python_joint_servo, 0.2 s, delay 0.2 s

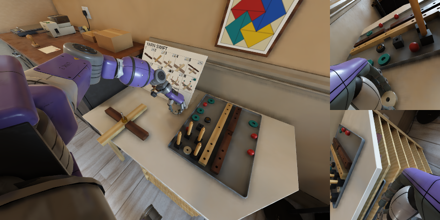R joints -32 37 -18 133 -146 5 -97, 172 -53 17, 23 96 -15, 70 -27 -66, 5, tips 15 37 124, 21 56 125, 4 56 125, -13 57 121. L joints 110 65 -106 78 130 -38 -68, 536 337 16, 0 0 -100, -58 82 0, 29, tips 15 -24 125, 24 -69 126, 6 -68 126, -10 -40 66. Torso joints 328. Base. Head 45 47. Camera 169 56 508, 48 48 -73, 71 -71 0
right.servo_j([-0.562, 0.653, -0.313, 2.327, -2.555, 0.082, -1.690])
right.gripper.move(0.005)
right.move_thumb(0.015, 0.037, 0.124)
right.move_index(0.021, 0.056, 0.125)
right.move_middle(0.004, 0.056, 0.125)
right.move_ring(-0.013, 0.057, 0.121)
left.servo_j([1.920, 1.131, -1.856, 1.359, 2.265, -0.671, -1.181])
left.gripper.move(0.029)
left.move_thumb(0.015, -0.024, 0.125)
left.move_index(0.024, -0.069, 0.126)
left.move_middle(0.006, -0.068, 0.126)
left.move_ring(-0.010, -0.040, 0.066)
torso.move(0.328)
base.move(0.000, 0.000, 0.000)
head.move(0.787, 0.819)

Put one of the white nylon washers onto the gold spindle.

right.move_index(0.021, 0.057, 0.125)
right.move_middle(0.003, 0.056, 0.125)
left.gripper.move(0.027)
left.move_thumb(0.015, -0.026, 0.124)
left.move_index(0.024, -0.069, 0.125)
left.move_middle(0.006, -0.068, 0.125)
left.move_ring(-0.010, -0.040, 0.063)
